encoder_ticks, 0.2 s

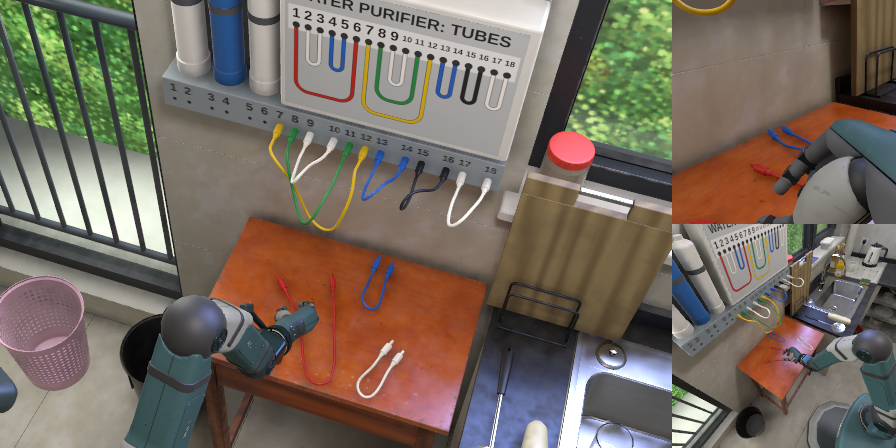R joints 6 27 134 -42 61, 604 -16 85, 61 47 -64, 64 -77 5, 13, tips 15 27 124, 15 67 126, 6 44 74. Torso joints 513. Base. Camera -333 -455 1649, 59 22 -78, 40 -91 4
2112,2355,3568,1571,2744,13,15,27,124,15,67,126,6,44,74,513,0,0,2048

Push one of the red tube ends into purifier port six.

2076,2468,3533,1431,2857,13,16,27,124,15,66,126,6,44,73,513,0,0,2048
